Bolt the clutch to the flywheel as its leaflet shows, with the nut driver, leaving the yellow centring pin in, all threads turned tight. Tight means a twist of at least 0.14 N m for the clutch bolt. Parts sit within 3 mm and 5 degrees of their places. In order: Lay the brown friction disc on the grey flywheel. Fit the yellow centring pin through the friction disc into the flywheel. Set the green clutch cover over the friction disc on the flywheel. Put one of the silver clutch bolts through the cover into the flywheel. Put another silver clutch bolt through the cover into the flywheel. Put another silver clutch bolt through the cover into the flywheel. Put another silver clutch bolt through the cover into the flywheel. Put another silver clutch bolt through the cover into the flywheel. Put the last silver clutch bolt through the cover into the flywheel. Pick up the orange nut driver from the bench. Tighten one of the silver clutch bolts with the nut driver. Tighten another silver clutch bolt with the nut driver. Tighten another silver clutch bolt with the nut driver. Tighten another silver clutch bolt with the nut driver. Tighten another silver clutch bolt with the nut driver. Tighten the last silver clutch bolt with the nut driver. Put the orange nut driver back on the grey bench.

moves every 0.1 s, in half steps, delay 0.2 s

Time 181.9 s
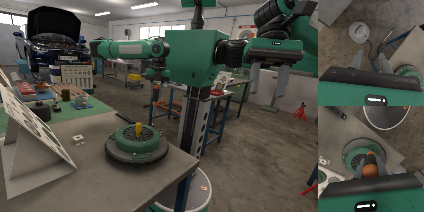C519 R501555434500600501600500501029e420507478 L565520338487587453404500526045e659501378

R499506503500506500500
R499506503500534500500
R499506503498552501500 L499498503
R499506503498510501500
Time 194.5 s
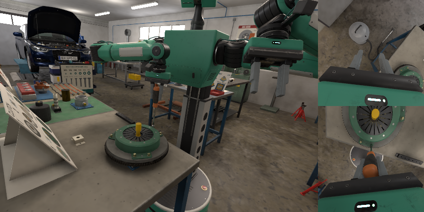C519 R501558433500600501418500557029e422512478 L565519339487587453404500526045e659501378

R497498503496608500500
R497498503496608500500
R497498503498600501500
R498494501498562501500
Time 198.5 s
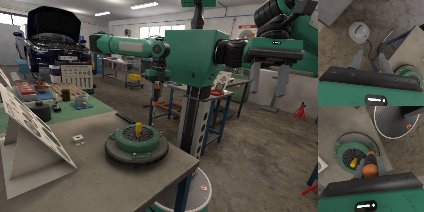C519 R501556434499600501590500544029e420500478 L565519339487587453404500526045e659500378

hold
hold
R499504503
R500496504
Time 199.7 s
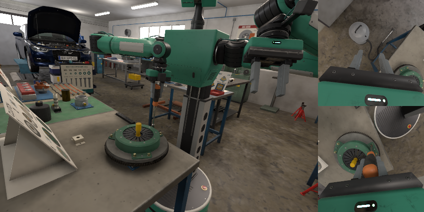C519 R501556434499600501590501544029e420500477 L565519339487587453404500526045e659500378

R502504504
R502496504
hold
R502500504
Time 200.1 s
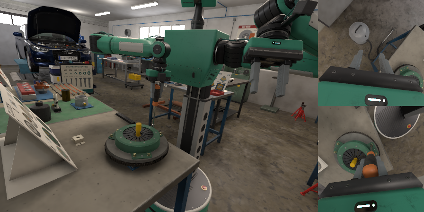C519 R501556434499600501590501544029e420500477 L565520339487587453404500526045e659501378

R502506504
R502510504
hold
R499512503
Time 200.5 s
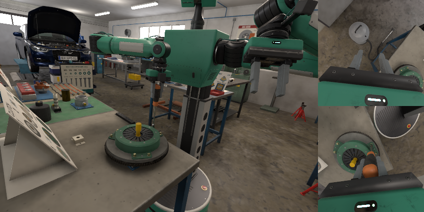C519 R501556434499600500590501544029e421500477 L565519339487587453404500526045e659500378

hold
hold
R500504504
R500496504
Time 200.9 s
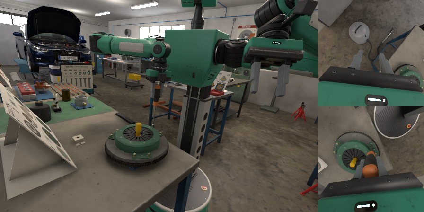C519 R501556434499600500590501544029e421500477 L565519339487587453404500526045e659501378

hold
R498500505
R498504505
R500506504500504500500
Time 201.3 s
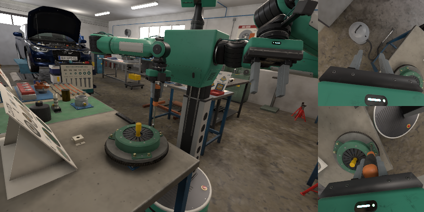C519 R501556434500600500590500544029e420500477 L565520338487587453404500527045e659501378

R500508504500532500500
R500508504500552500500
R499508503500512500500
R499508503502454499500
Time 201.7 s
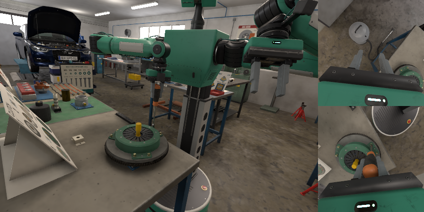C519 R501556434500600500597500525029e420501478 L565519339487587453404500526045e659501378

R499508503502426499500
R499508503500432500500
R500508504500486500500
R500508504500540500500e498500501
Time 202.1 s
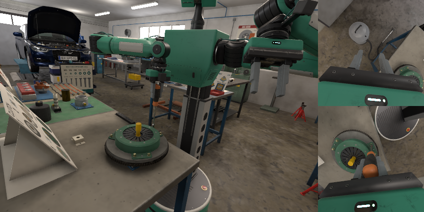C519 R501556434500600500578500563029e420500477 L565519339487587453404500526045e659501378

R500510504500540500500
hold
R499512503
hold
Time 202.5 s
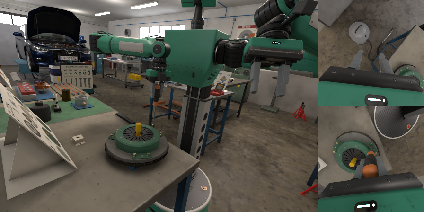C519 R501556434499600500590500545029e420499477 L565519339487587453404500526045e659501378

hold
R500504504
R498496505
hold
R497500503
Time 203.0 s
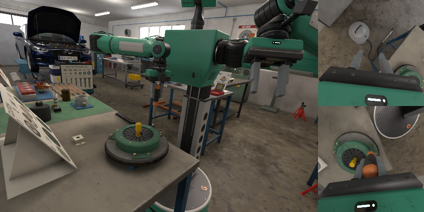C519 R501556434500600500590500545029e420499478 L565520339487587453404500526045e659501378

R500504504
R502506504500506500500
R500504504500534500500
R499500503500552500500
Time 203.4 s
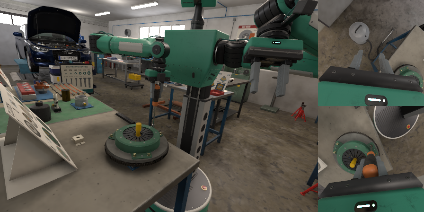C519 R501557434500600500590500544029e420500478 L565519339487587453404500526045e659501378

R499498503500510500500
R499498503500454500500
R499498503500426500500
R499498503500432500500
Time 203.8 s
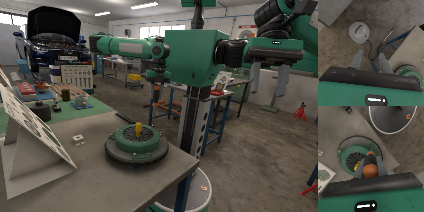C519 R501557434500600501592500539029e420500478 L565519339487587453404500526045e659501378

R499498503500488500500
R500498504498540501500
R500500504498540501500
R499502503500516500500
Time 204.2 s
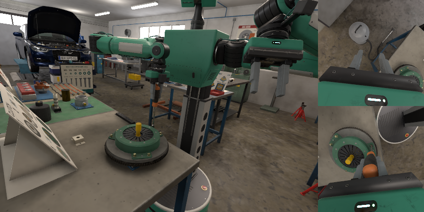C519 R501557434500600500586500551029e420500478 L565519339487587453404500527045e659501378

hold
hold
hold
hold
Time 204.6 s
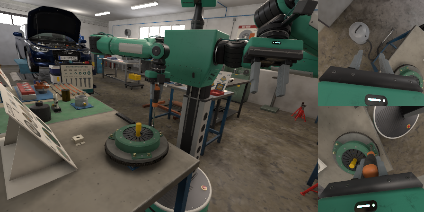C519 R501558434500600501590500544029e420501478 L565519339487587453404500526045e659501378

R502498504498546501500
R503498505498590501500
R502498504498606501500
R502498504500608500500
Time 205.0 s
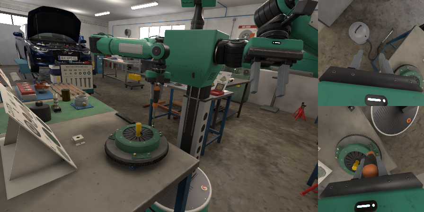C519 R501558435500600500599500513029e420501478 L565519339487587453404500526045e659501378

R502498504500608500500
R502498504498608501500
R503498503497608499500
R503498501497608499500
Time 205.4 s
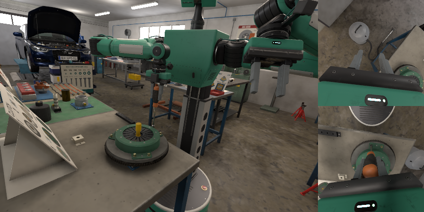C519 R501558434500600501578500437029e420504478 L565519339487587453404500526045e659501378

R503498501499608498500e502506499
R503498501499608498500
R503498501497608499500
R503498501497608499500
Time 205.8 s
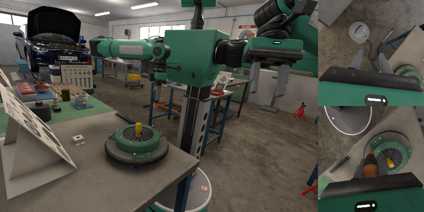C519 R502558434500600501507501400029e421505477 L565519339487587453404500527045e659501378

R500498500497608499500
R500498500497608499500
R500498500497608499500
R500498500497608499500
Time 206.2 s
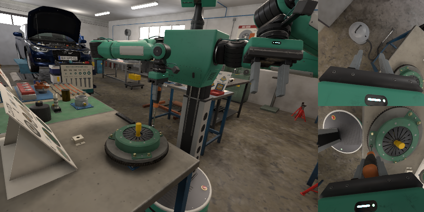C519 R502558434500600501432500426029e421508477 L565519339487587453404500526045e659501378

R497498499497608499500
R498498501497608499500
R498498501496608500500
R496498502496606500500
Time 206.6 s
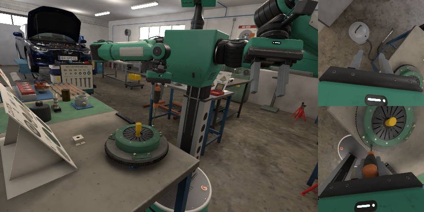C519 R502558433500600501400500499029e422511477 L565519339487587453404500526045e659501378

R496498502496608500500
R496498502496610500500
R497498503496608502500
R497498503496608502500
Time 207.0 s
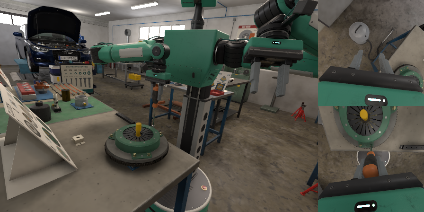C519 R501558433500600500430500572029e422514478 L565519339487587453404500526045e659501378

R497498503498608501500e501510502
R497498503498600501500
R500494504498562501500
R500490504498522501500
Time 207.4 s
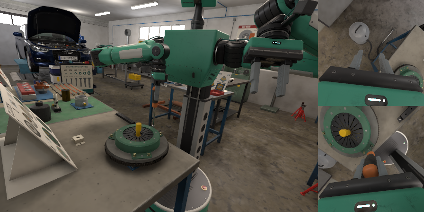C519 R501558434500600501502499600029e422517479 L565519339487587453404500526045e659501378

R499486503e500482496
R499486503498494501500e496464495
R501492502498456501500e494458496
R501496502500416500500e498470496
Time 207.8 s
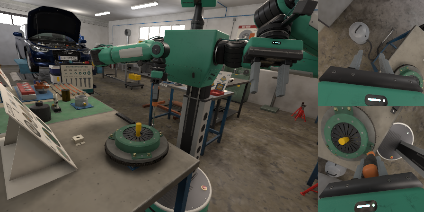C519 R500556434499600500510500599029e422514478 L565519339487587453404500526045e659501378

R501498502502400499500
R503498501502398499500
R503498501500396500500
R503498501500396500500
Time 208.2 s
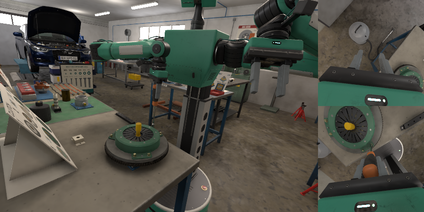C519 R501556433500600500437500577029e421509478 L565519339487587453404500526045e659501378

R502498504500396500500
R502498504500396500500
R502498504500396500500
R503498505500396500500
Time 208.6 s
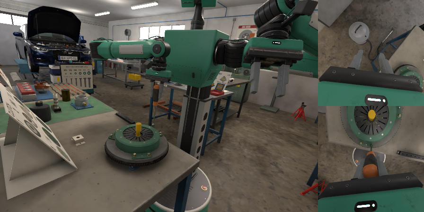C519 R501556433500600500402500520029e421507478 L565519339487587453404500526045e659501378

R503498505500396500500
R502498504500396500500
R502498504501396502500
R501498506501396502500
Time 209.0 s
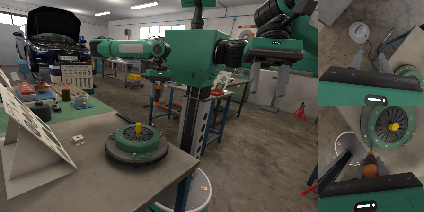C519 R502556433501600499417500445029e421505477 L565519339487587453404500526045e659501378

R501496506502396499500
R499498507502396499500
R498498505500398500500
R498498505500396500500e500486500
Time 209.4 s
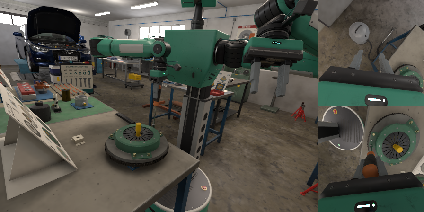C519 R502556434501600500490500401029e421504477 L565519339487587453404500526045e659501378

R498498505503396501500
R498498505501394502500
R500498504500396500500
R497498503502398499500
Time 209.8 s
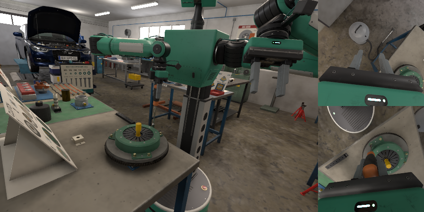C519 R502556434500600500556500417029e420501477 L565519339487587453404500526045e659501378

R497498503503396501500
R497498503500396500500
R497498503500396500500
R496498502500398500500
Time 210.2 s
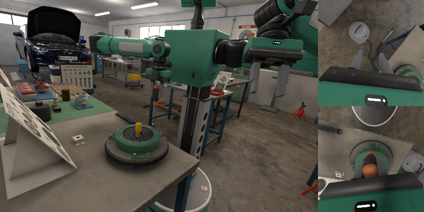C519 R501556435500600501598500479029e420500478 L565519339487587453404500526045e659501378

R498496501501418502500
R499498503501440502500
R499500503500468500500
R499504503
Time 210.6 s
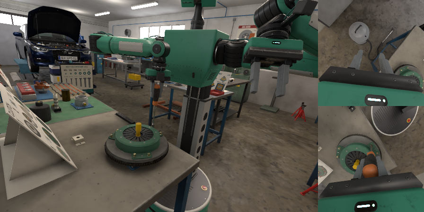C519 R501556434499600501590500543029e420499478 L565519339487587453404500526045e659501378

R499508503
R500510504
R499506503
hold
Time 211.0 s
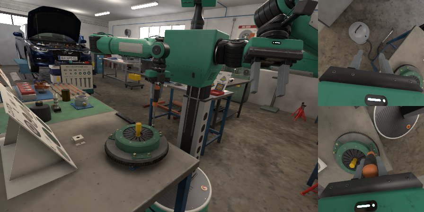C519 R501558434500600501590500545029e420501478 L565519339487587453404500526045e659501378

hold
hold
R500498504498544501500
R503498505498590501500
R502498504498606501500
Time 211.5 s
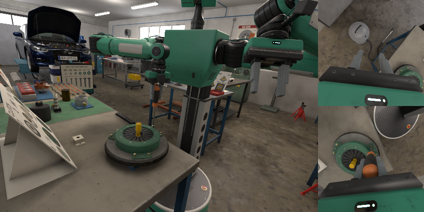C519 R501558434500600501595500532029e420501478 L565519339487587453404500526045e659501378

R502498504500606500500e500504500
R502498504500608500500 Le497506497
R503498503498608501500
R503500503498608501500
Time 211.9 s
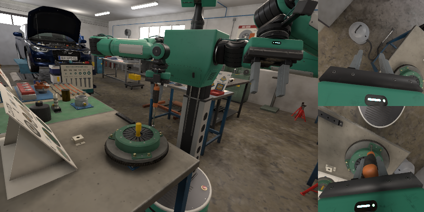C519 R501558435500600501593500464029e420503478 L565519338487587453404500526045e659500378

R503498501499608498500
R503498501497608499500
R503498501497608499500
R503498501497610499500e502504499
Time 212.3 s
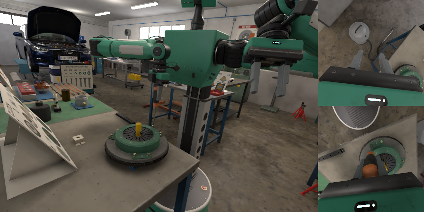C519 R502558434500600501538501407029e421505477 L565519339487587453404500526045e659501378

R500498500497608499500
R500498500497608499500
R500498500497608499500
R499498498497608499500
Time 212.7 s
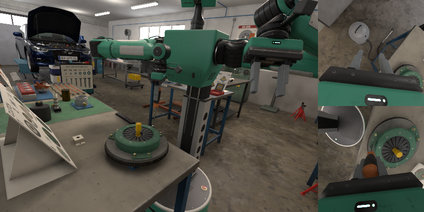C519 R502558434500600501458500409029e421507477 L565519339487587453404500526045e659501378

R497498499497608499500
R498498501497608499500
R498498501496608500500
R498498501496608500500
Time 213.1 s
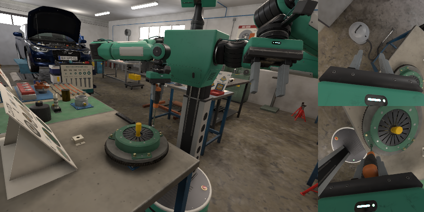C519 R502558433500600501405500468029e421510477 L565519339487587453404500526045e659501378

R496498502497608499500
R496498502497608499500
R497498503496608500500
R497498503496606502500
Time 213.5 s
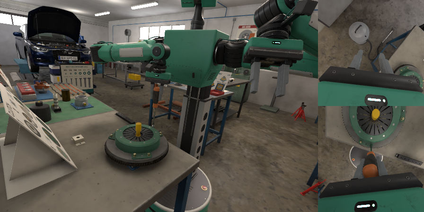C519 R501558433500600501417500556029e421513478 L565519339487587453404500526045e659501378

R497498503498608501500
R497498503498610501500
R498498505498600501500
R500494504498562501500
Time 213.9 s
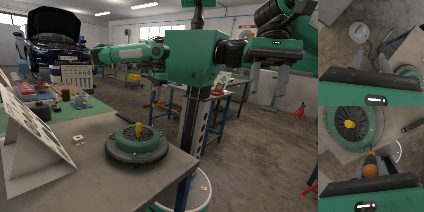C519 R501558434500600501484499599029e422517479 L565519339487587453404500526045e659501378

R499490503498522501500
R499486503e497480497
R499488503498492501500e494460496
R501492502498456501500e492454497
